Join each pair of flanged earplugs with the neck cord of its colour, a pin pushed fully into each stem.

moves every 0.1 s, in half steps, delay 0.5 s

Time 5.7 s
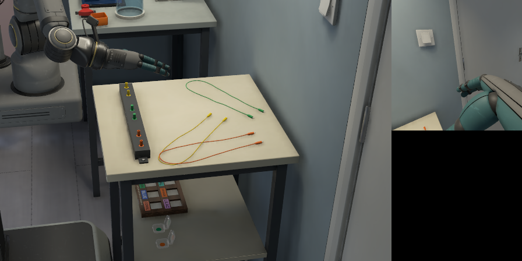C532 R479673595559555559577483439081t513490603i518589604m503590605e403617646

Ri497500500m500467492
Ri496500500m501452473
Ri496500500m502460461
Rm502479466
hold
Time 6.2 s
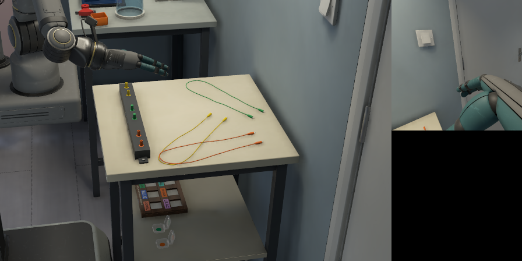C532 R479673595559555559577483439081t513490603i518589604m503587605e403617646

Rm500499493
hold
R508504503499500502500t500504501i500495501
R526516509495502506500t500508500i500490497
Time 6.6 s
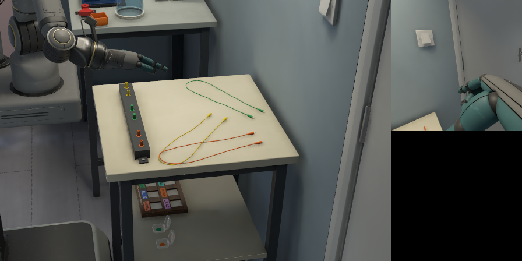C532 R478673595559555559577483439061t513490603i513588604m505538569e403617646

R550532520490506513500t500511496i500488491
R577548531486508522500t500513490i500491489
R596560539482510527500t500512487i500491488
R606568545480512530500t500511490i500490494
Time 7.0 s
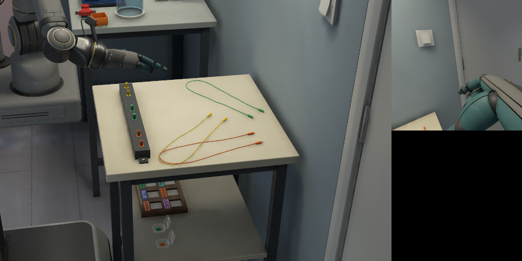C532 R478673595559555559577483439060t513490603i513587604m505537563e403617646

R612574547477512530500t501511495i501490497
R614574548476512532500t501511498i501491499
R617576548476512532500t501511499
R617574548478514533500i501495500
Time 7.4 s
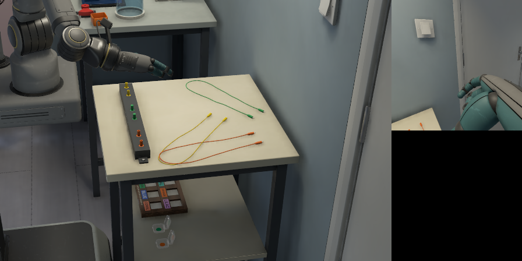C532 R487679598556563554577486437038t513504598i513573596m505537563e404617646

R617576548479514532500t500499500i501498499
R618574546477514530500t500502498i502491496m500500498
R618576546476512529500t500497500i500498500m501500500
R620574547474512531500t500502500m500500501
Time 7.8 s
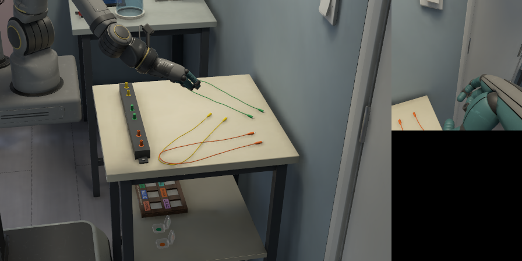C532 R505691606546578542575492434019t514517591i514560592m505537563e410619646

R617570548474512531500t500506499i500496500m500500499
R617566548474514531500t500500501i500501501m499500500
R608562546477512528500t500501500
R591556539480510523500m500500501
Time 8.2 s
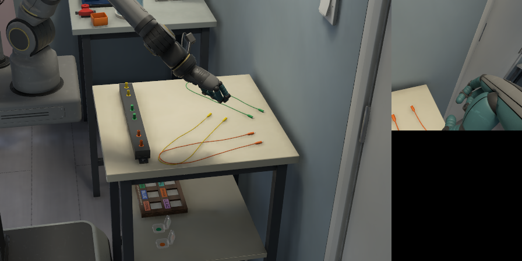C532 R526706614531591528571498429011t514521590i515553589m505537561e431627650

R566544529484508518500
R537528518
hold
hold
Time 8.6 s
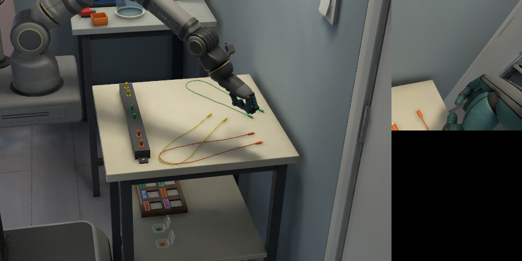C532 R542717620517597516566500425009t514524590i515553591m505536562e448642664

hold
R497516498500508500500
R495534496500518500500
R492558497500530500500
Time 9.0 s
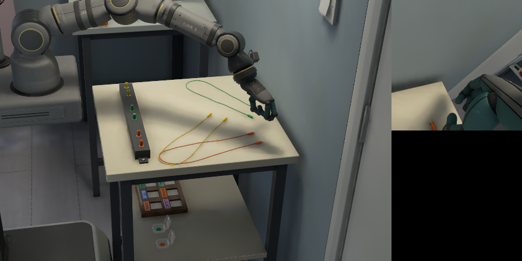C532 R553724625508599507563501422010t514524590i515555592m505536562e458663667

R492570497498536499500
R492572497498536499500
R494562498500532500500
R496540499500522500500
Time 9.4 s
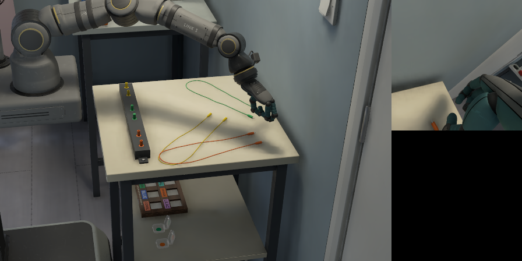C532 R553726625508599507560500420010t514524590i515555592m505536562e458665668

hold
hold
hold
hold
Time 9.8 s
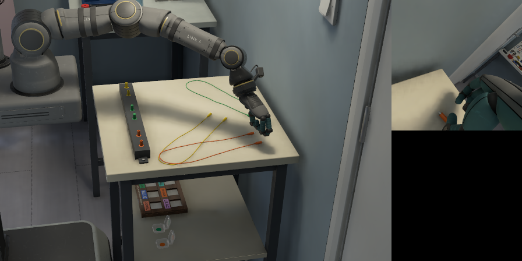C532 R552737625509599504545500411010t514524590i515555592m505536562e460672669

hold
hold
R501496498
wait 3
R500504500
R498510499500498500500
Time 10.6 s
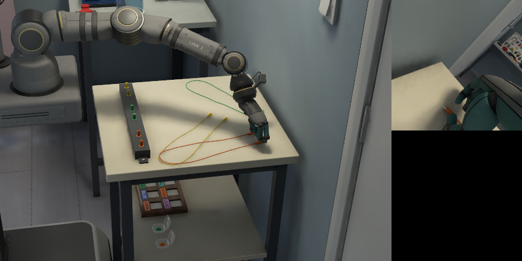C532 R551740624509599504538500408010t514524590i515555592m505536562e460677667

R500516497500496500500
R500520497
R500518497500496500500
R498516499
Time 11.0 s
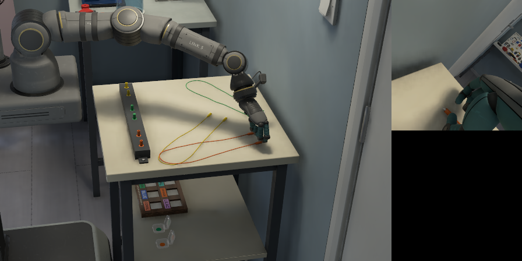C532 R551740624509599504538500408010t514524590i515555592m505536562e460677667

R498510499
hold
hold
hold
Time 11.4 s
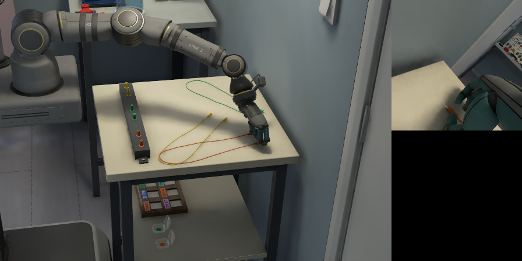C532 R551743624509599504540500408010t514524590i515555592m505536562e461679667

R500500500i499500500
R500502500
hold
hold
Rt501505500i501495500
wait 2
Ri500495500
hold
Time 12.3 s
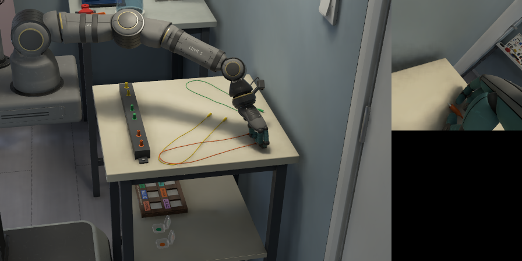C532 R551745624509599504541500409010t514524590i514555591m505536562e461679667

Rt500501500i500496500
Rt500502500i501496500
Rt500503500i501496500
Rt500503500i500498500
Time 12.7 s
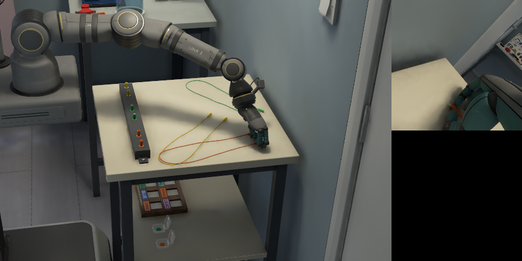C532 R551745624509599504541500409003t515528590i515551591m505536562e461679667

Rt500504498i500496498m500500499
Rt501509495i502491494m500500497
Rt502514492i503487491
Rm500500497
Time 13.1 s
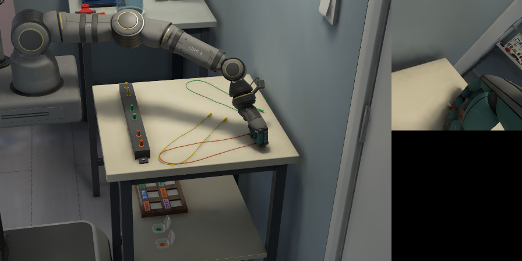C532 R551745624509599504541500409000t515529590i516546591m505536562e461679667

R501500498i503487491m500500497
hold
Rm500500497
hold
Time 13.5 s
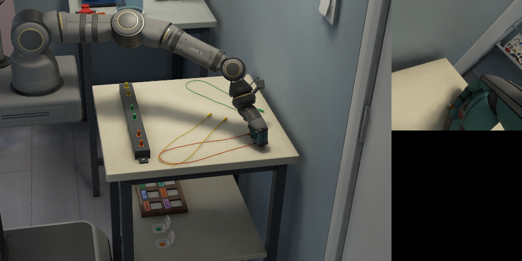C532 R551745624509599504541500409000t515531589i516545591m505537560e461679667

hold
Rm500500498e500506507
Re499514512
hold
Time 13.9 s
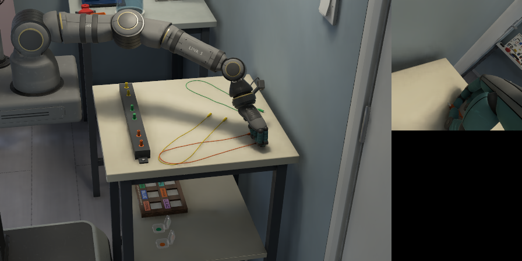C532 R551745624509599504541500409000t515531589i516545591m505537557e461680667

Rm500501498
Re499522514
Re499522514
R500496500
R500488500
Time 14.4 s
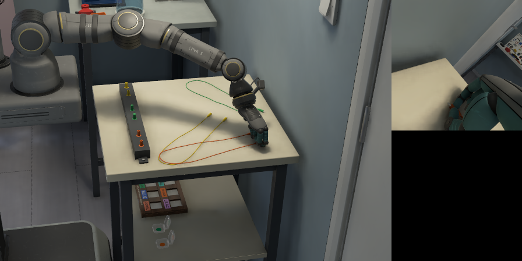C532 R551745624509599504541500409000t515531589i516545591m505537554e461680667

R498474499e499506522
R497456500498498499500
R491442498493492500500e491510558
R480432497484486498500e485504579
R462436494471474498500e472494604
R446442495458464496500
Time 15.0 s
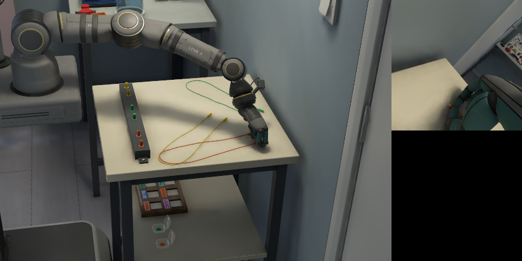C532 R551744624509599504541500409000t515531590i516545591m505538553e460680668

R432450491450458497500
R421458488443454500500
R421462485443456500500
R422468481444460501500
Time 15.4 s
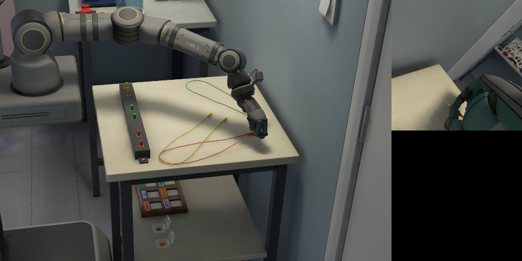C532 R550736623509600501544497410000t515531590i516545591m505538553e459680675

R423472482447462500500e458334459
R424468485447458500500e460338430
R426462492444452498500e461376433
R426458495442448497500
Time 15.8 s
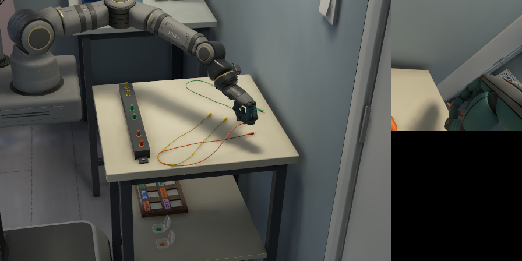C532 R539726621516595475565471430000t515531590i516545591m505538553e449671697

R425460493442450497500
R424462488443450500500
R422464487443452500500
R420468483441450498500
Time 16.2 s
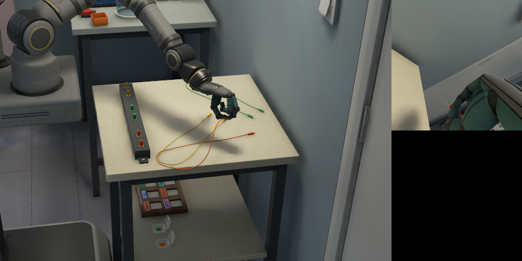C532 R527721617523585453576455454000t515531590i516545591m505538553e444650691

R420476483442452497500
R420490480442452497500
R422506481442452497500
R420518480441450496500
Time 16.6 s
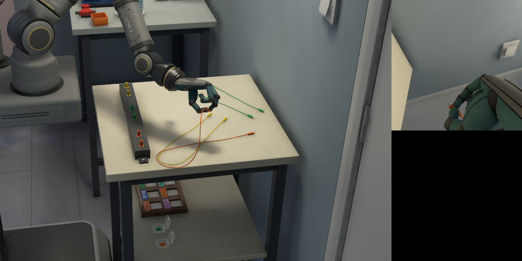C532 R514713616543564436583445501000t515531590i516545591m505538552e439638685

R424524481445454496500
R439522484457464498500
R453534480472478504500e530522407
R470522487479482502500e484422345
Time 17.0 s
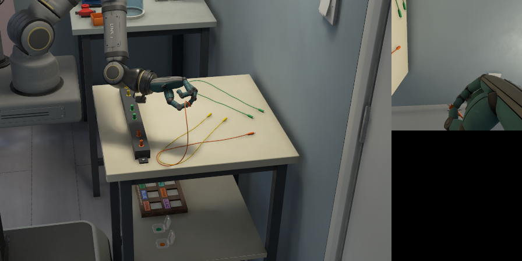C532 R502709614560543433578449537000t515531590i516545591m505538552e442642685

R477506490480484497500e465400341
R481492496479480494500e463428377
R479498494478482499500e469466412
R467512490472476501500e462478394
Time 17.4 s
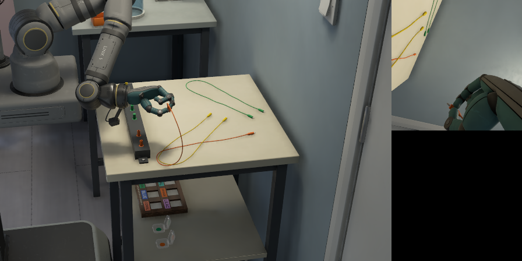C532 R489712612579521442561466571000t515531590i516544591m505538552e456660676

R448520486460468500500e451484373
R439520484457462498500e450496380
R444520485461466498500e459506409
R463514490473476500500e474508445
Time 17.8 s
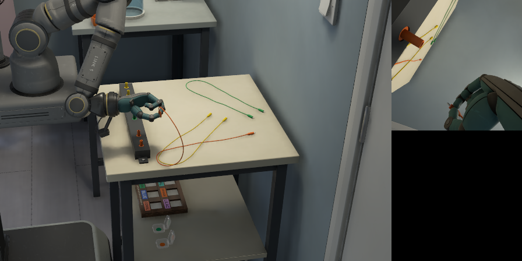C532 R485714611583515447555473579000t515531590i516544591m505538552e452648656

R481510496
R494504498
R498502499499498502500
hold
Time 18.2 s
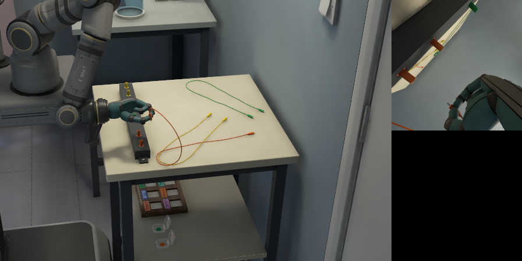C532 R477716610592503461539491592000t515531590i516544591m505538552e443646634

hold
R503518500507500508500t502516490i504485490e494502491
R503534500512500514500t503521485i505481485e489504482
R501550498516500519500t503522484i505481484e484508471
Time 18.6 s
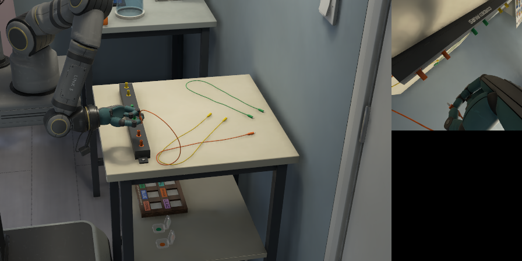C532 R474717609595500468532500595000t515531590i516544591m505538552e442646630

R501552498516500519500t503523484i505480483e483510470
R500544500512500514500e486510472
R500530500e488508479
Rt503522483i505479482e492504487
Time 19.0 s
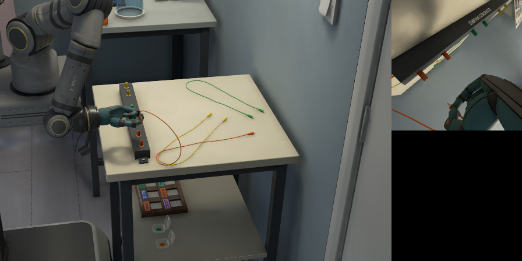C532 R473718609595501469531500595000t515531590i516544591m505538552e442646630

R502506501500500503500
hold
hold
hold
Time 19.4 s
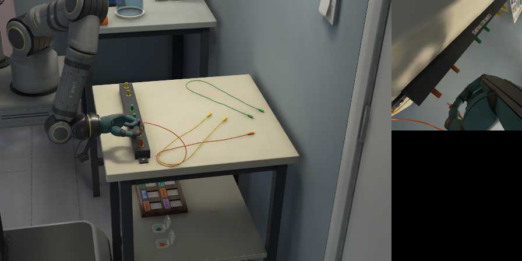C532 R474727609594513469532495595000t515532590i516544592m505538552e439648625

R498500499
R498504499e490500490
R500504500e485498486
R504504501e484498485
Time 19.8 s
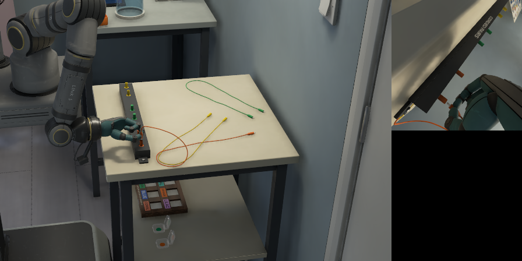C532 R474729609594515469532494595000t515532591i516544592m505538552e438648624

R504504501e487498488
R503506500e487500488
R503508500e488502486
R502510501e488504486
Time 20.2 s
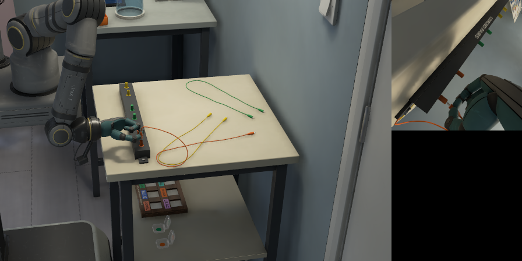C532 R473729609594515469532494595000t515532591i516544592m505538552e438648623

hold
hold
hold
hold
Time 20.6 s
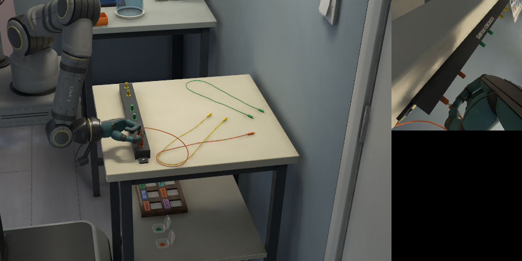C532 R474730609594515469532494595000t515532591i516544592m505538552e435648621

R502506501
R503510502
R504514501
R503516500
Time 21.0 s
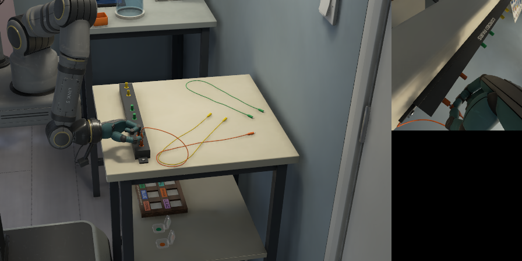C532 R474730609594515469532494595000t514532590i516544592m505538552e434648619

hold
R500508500500500503500
R502508501
hold
hold
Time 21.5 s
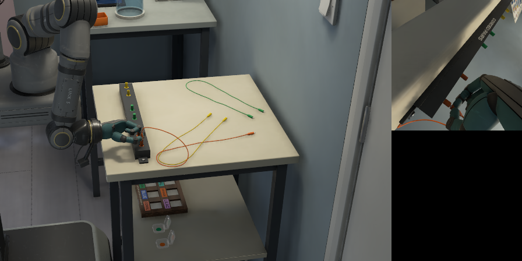C532 R474731609594515469532494595000t513533590i516544592m505538552e434648619

hold
R503500500
R503496500
R503492500
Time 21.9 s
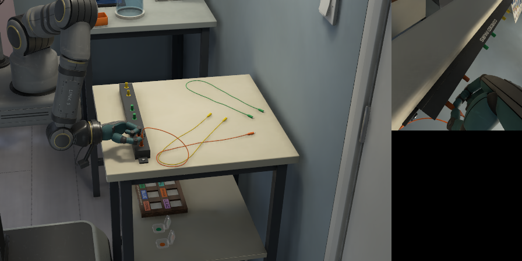C532 R474732609594516469532494595000t512533590i516545592m505538552e434649619

R503492500
R501496498
R500504500
hold
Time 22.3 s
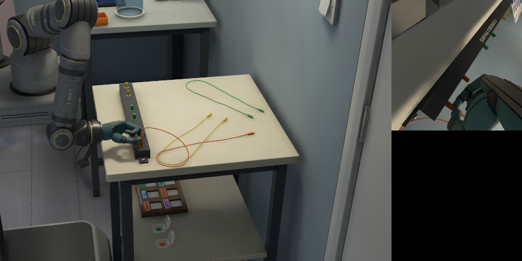C532 R474732609594516469532494595000t512533590i516544592m505538552e434648619

hold
hold
Rt505517489i504483487
Rt502506497i501493496
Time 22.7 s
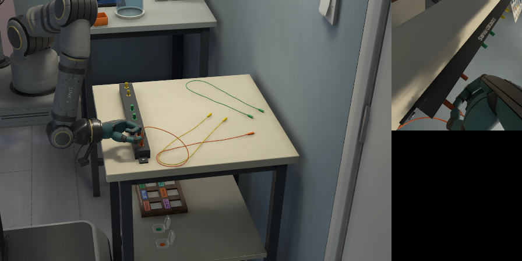C532 R474731609594516469532494595000t513533590i516544592m505538552e434648620

Rt500499500i500500501
R503500500t500499500i500501500
Rt500498500i500502500
Rt500498499i500502499
Rt501494499i500507499m500500502
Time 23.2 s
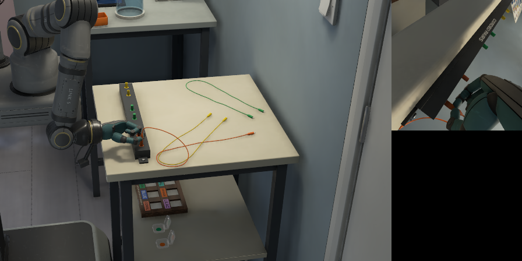C532 R474732609594516469532494595000t513533590i516544592m505538552e434648619

Rt501490500i499511499m500499505
Rt501493501i499508500m500498506
Rt501497501m500499506
Rm500500505
